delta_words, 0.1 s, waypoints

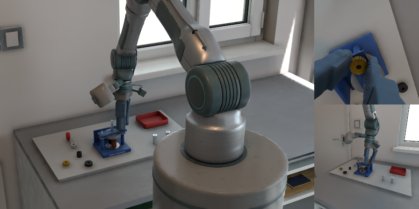R -118 869 1654, -3 99 -13, -22 -14 -97, 22. Base. Camera 977, 1 43 90, 100 -1 0

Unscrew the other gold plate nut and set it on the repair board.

R right 4 ccw 17 tipright 1 close 9 B500500500
